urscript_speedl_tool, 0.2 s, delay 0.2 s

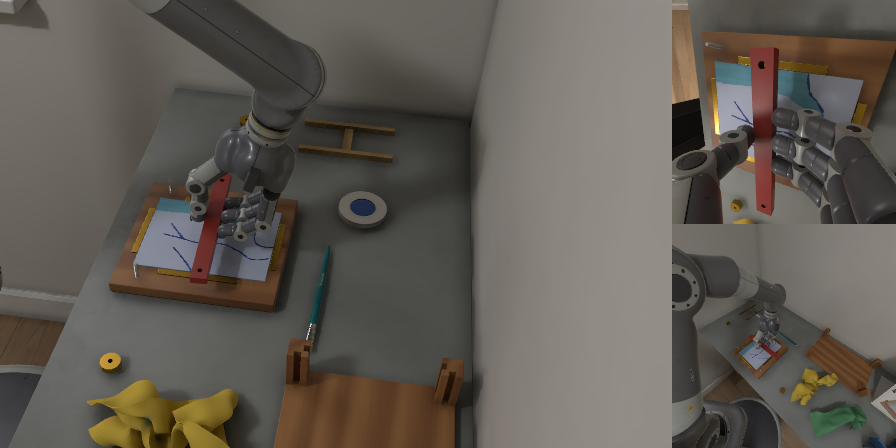R -111 834 870, -31 95 2, 95 31 -6, 18, tips 0 -45 180, 30 -4 167, 0 -4 166, -30 -4 168. Base. Camera 905, 4 69 72, 100 -6 0

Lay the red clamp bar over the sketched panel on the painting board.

speedl(in_tool([0.028, -0.147, 0.067, 0.01, 0.02, 0.04]), a=5)
rq_move(249)
set_thumb([0.000, 0.000, 0.000])
set_index([0.000, 0.000, 0.000])
set_middle([0.000, 0.000, 0.000])
set_ring([0.000, 0.000, 0.000])
set_base([0.000, 0.000, 0.00])
